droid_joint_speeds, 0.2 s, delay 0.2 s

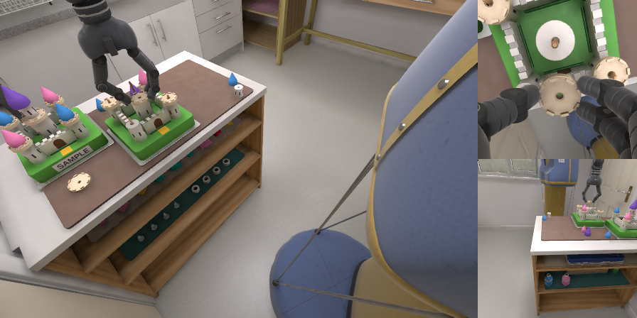R joints 106 20 -113 104 -70 10 -63, 731 -19 980, 0 0 -100, -57 -82 0, 38, tips 0 -30 177, 15 30 178, -15 31 178. Torso joints 738. Camera 250 280 1305, 32 -52 -79, -89 -45 -6

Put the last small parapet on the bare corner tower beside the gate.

[-0.06, -0.08, 0.00, -0.07, 0.02, -0.03, 0.01, 0.85, 0.000, 0.000, 0.000, 0.000, 0.000, 0.000, 0.000, 0.000, 0.000, 0.000]
